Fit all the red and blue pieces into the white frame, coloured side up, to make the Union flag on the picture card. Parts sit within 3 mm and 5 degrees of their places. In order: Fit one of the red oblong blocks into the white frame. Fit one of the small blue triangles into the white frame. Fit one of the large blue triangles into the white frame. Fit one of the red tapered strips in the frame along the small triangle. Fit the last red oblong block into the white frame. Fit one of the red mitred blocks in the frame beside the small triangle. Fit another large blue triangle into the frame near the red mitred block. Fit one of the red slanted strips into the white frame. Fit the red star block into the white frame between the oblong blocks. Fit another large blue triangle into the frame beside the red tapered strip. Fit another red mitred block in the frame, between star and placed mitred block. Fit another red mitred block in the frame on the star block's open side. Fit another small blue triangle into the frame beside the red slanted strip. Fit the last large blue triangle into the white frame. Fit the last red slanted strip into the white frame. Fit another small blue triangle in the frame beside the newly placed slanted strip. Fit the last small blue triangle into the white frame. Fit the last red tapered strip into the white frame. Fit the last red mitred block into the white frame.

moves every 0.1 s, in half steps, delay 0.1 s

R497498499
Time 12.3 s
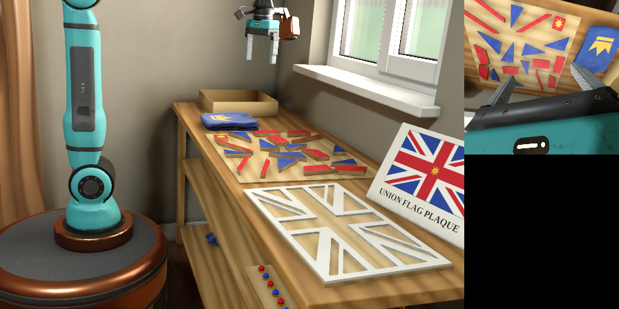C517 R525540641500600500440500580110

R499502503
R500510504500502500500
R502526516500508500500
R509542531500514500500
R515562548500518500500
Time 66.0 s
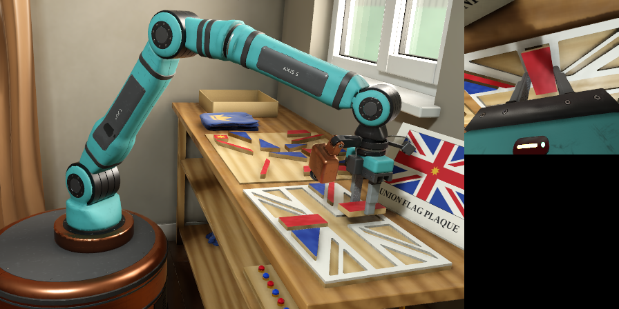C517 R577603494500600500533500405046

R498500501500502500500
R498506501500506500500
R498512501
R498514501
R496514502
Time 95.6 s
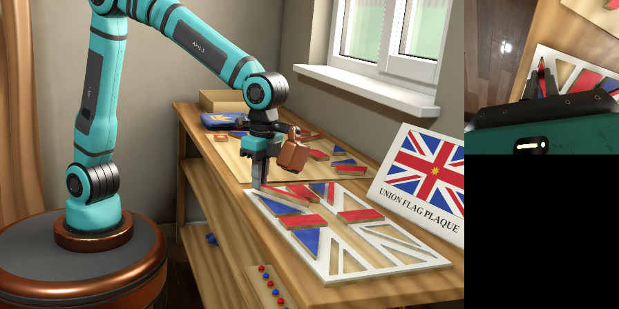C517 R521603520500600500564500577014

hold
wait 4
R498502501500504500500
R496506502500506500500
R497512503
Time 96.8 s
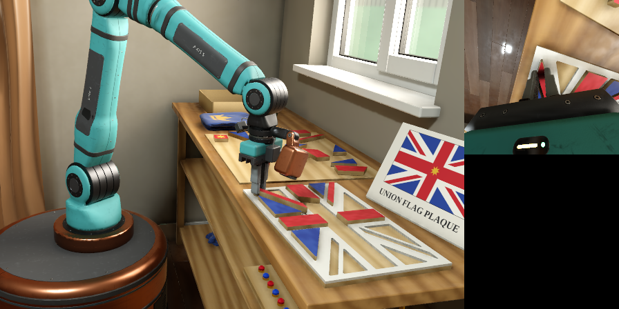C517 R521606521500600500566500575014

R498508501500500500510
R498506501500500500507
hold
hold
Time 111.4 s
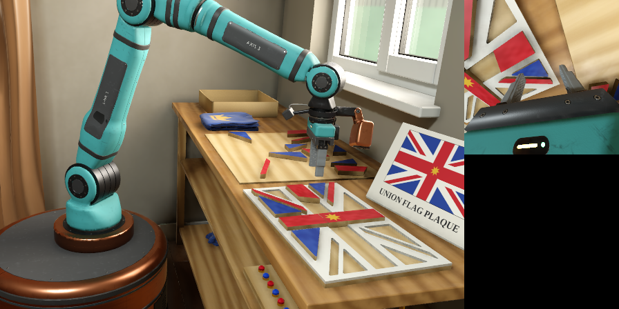C517 R558598543500600500499500600069

R492496648502522499500
R493498646502522499500
R493498646502522499500
R493500646502520499500
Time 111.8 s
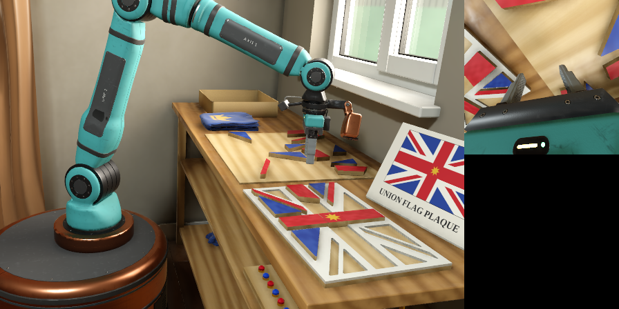C517 R558598567500600500511500599069

R494502643502520499500
R492506633502520499500
R493512620500520500500
R495516597500518500500
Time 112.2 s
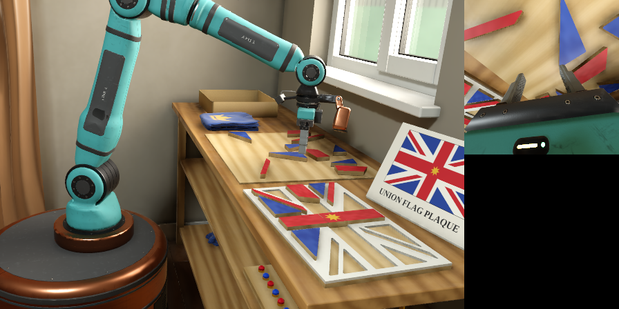C517 R557598591500600500523500597069

R496518575502516499500
R496518549502512499500
R497516529502508499500
R497512514
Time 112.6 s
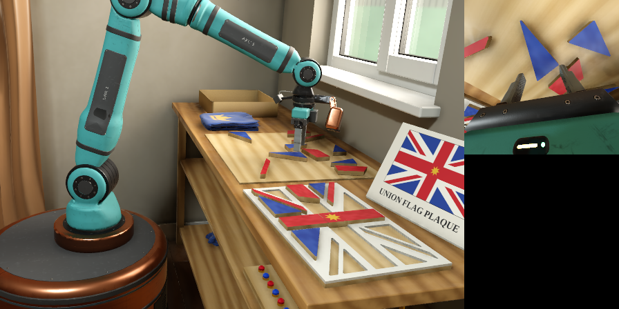C517 R557602605500600500532500595069

R499510507
hold
hold
hold
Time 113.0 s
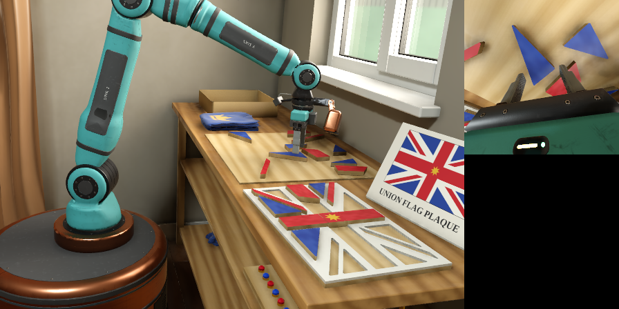C517 R557604607500600500534500594069

hold
R497506499
R497514499
R497520499
R498520501
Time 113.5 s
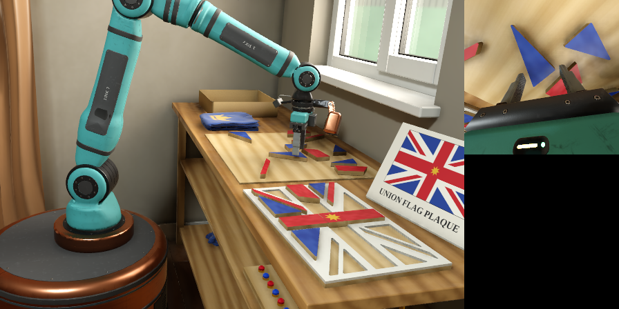C517 R557606607500600500534500594069

R498516501
R498512501
hold
hold
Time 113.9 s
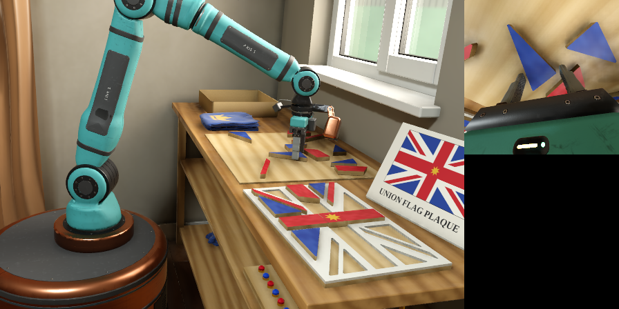C517 R557609607500600500534500594069

hold
R498496501500500500460
R498496501500500500460
R498498501500500500460
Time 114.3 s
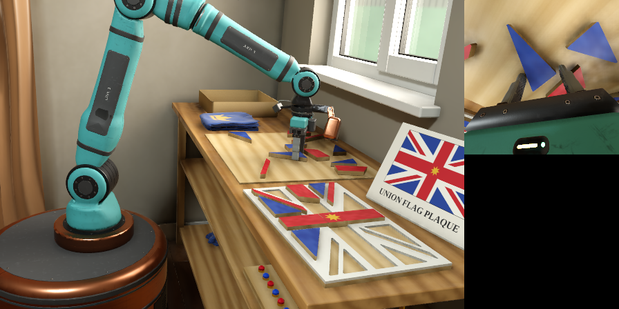C517 R557609607500600500534500594067

R498498501500500500490
R496498500500500500490
R497498499500500500490
hold
R498498501
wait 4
R498490501
R497482499
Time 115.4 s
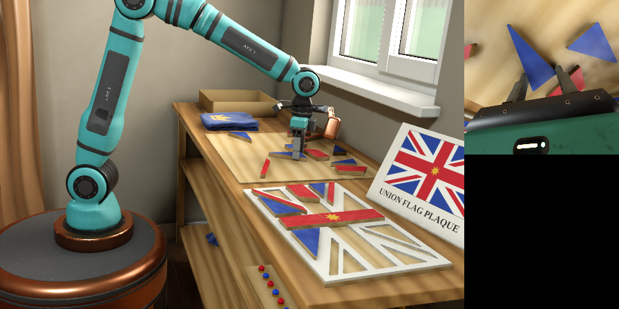C517 R557609607500600500534500594055

R498468496499502498500
R499458492499506498500
R505452474500516500500
R510452450500528500500
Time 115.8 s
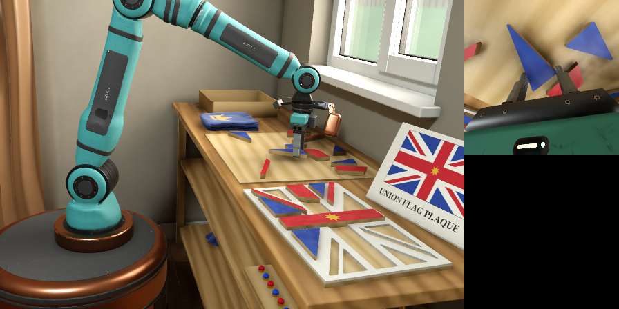C517 R557605606500600500535500594055

R517460420500540500500
R521468394500546500500
R525480377500550500500
R528488369498550501500
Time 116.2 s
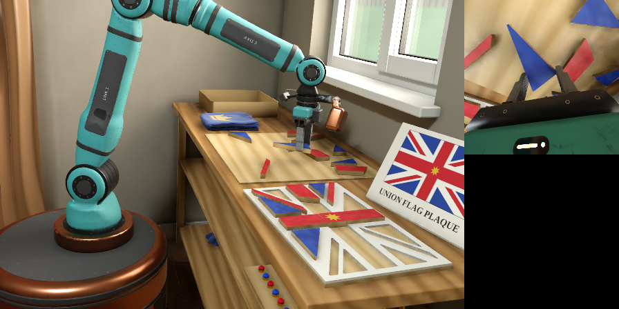C517 R560599596500600500552500585055

R527494367498550501500
R527496367498550501500
R527498367498550501500
R527498366497552499500
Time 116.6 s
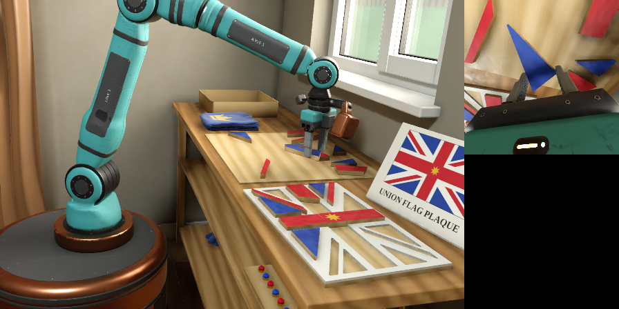C517 R564598574500600501574500567055

R529498365497552499500
R529496365497552499500
R529496367500550500500
R527498367500550500500
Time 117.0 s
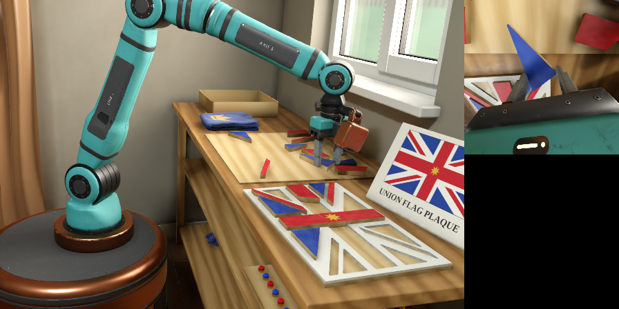C517 R569598554500600500589500545055

R527500367500550500500
R526504370497550499500
R526506379498550501500
R522510391498550501500
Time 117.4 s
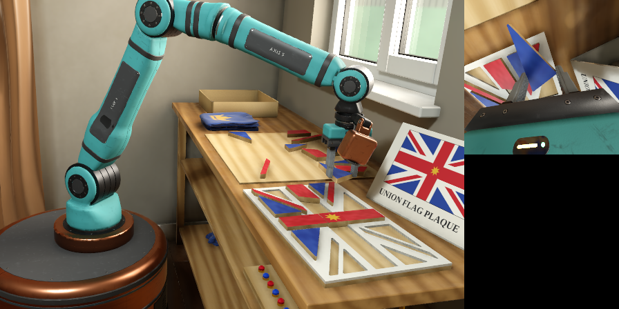C517 R573598532500600501598500518055

R518514413500546500500
R513516432499538498500
R508514456499528498500
R504514472498518501500
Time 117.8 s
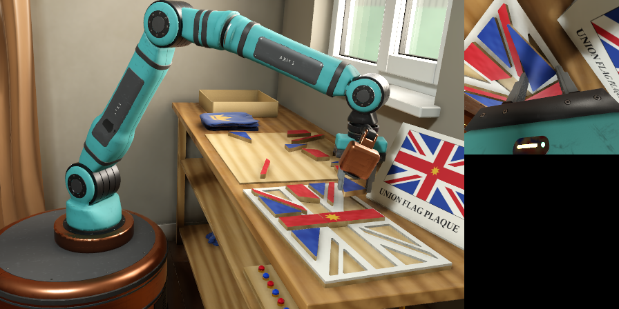C517 R578600514500600501599500487055

R501510487
R500506496
R497502499
R498500501499500498500
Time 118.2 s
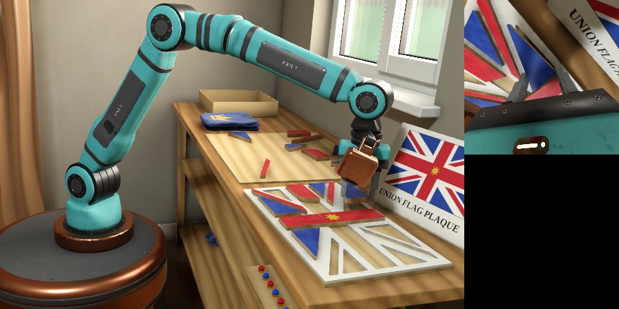C517 R578603510499600500598501480055

hold
hold
hold
hold
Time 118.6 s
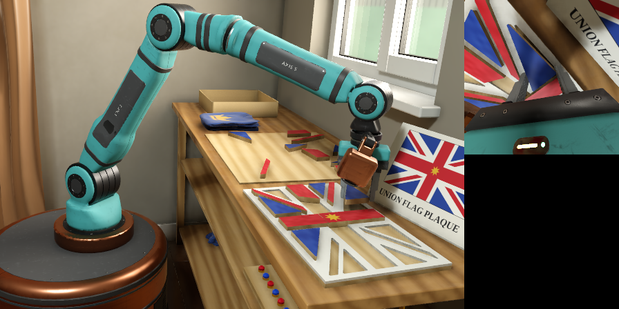C517 R578603510500600500598500480055

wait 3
R497496499
hold
hold
R497500499500504500500
R497506499500506500500
R497512499
R498514501
R498514501
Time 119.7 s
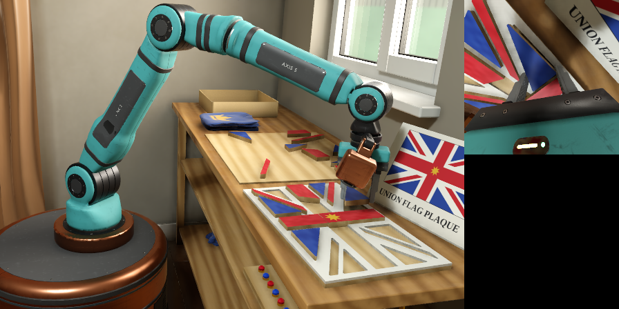C517 R578604510500600500597500477055

R498512501
R498512501
R498510501500500500510
R496506502500500500507
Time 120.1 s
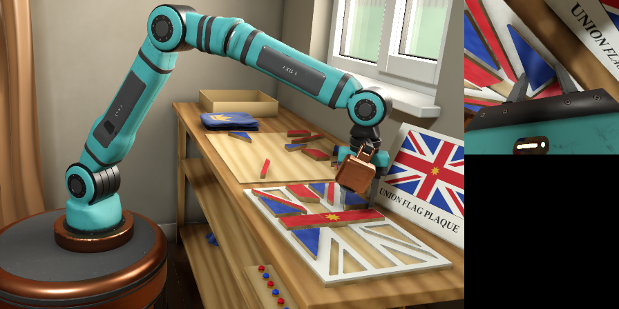C517 R578607510500600500597500477055

hold
hold
hold
hold
